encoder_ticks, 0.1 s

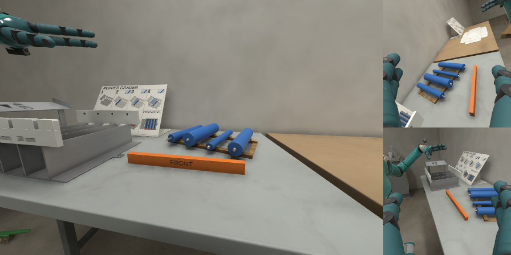R joints 37 41 50 139 125 -82 73, 329 -208 1064, 26 96 -7, 97 -26 4, 126, tips 0 -75 146, 12 74 147, -12 74 147. L joints 14 64 53 106 142 -76 17, 410 370 1064, 42 -90 -7, -84 -36 -42, 126, tips 0 75 145, 12 -74 147, -12 -74 147. Torso joints 352. Base. Head 16 11. Camera 181 25 928, 94 27 -19, 28 -96 0
2471,2518,2622,3629,3466,1117,2883,126,0,-75,146,12,74,147,-12,74,147,2209,2771,2652,3259,3659,1181,2237,126,0,75,145,12,-74,147,-12,-74,147,352,0,0,2048,2233,2175

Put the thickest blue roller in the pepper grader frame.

2472,2519,2621,3633,3464,1120,2887,126,0,-75,146,12,74,147,-12,74,147,2209,2770,2653,3256,3661,1177,2235,126,0,75,145,12,-74,147,-12,-74,147,352,6,-14,2052,2233,2175
